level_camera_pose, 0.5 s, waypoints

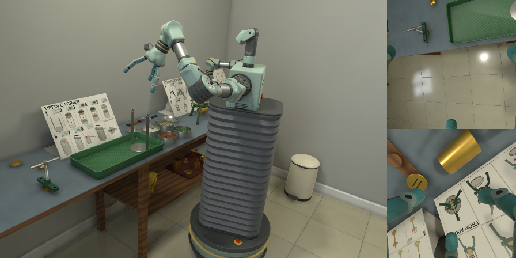R 145 617 2374, -9 98 20, -95 -14 27, 76, tips 0 -46 146, 40 23 146, -40 23 146. L -199 302 1286, -49 87 0, 25 14 96, 142, tips 0 82 147, 71 -41 147, -71 -41 147. Base. Camera 1564, 3 38 93, 100 -7 0
R536654843491598520405486527076t500500500i500500500m500500500 L450576571451587500525514596142t500500500i500500500m500500500 B500500500

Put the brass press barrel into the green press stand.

R536656843487598515406483528088t500494500i506503500m494503500 L450576572
